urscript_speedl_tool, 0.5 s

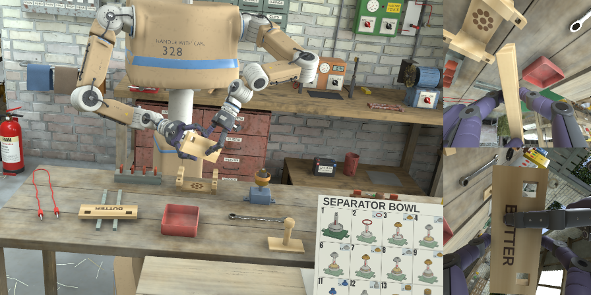R -21 603 1465, 77 10 -63, 37 -88 31, 68, tips 0 -44 146, 0 40 146. L 5 623 1475, -42 84 -35, 65 0 -76, 5, tips 0 8 144, 0 -14 145. Base. Camera 812, 3 38 92, 100 -9 0

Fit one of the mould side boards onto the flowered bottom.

speedl(in_tool([-0.028, -0.021, -0.108, 0.20, 0.11, 0.22]), a=5) # right
rq_move(55) # right
set_thumb([0.000, -0.024, 0.000]) # right
set_index([0.000, 0.034, 0.000]) # right
speedl(in_tool([0.019, -0.022, 0.000, 0.05, 0.07, 0.09]), a=5) # left
rq_move(255) # left
set_thumb([0.000, 0.000, 0.000]) # left
set_index([0.000, 0.000, 0.000]) # left
set_base([0.000, 0.000, 0.000])
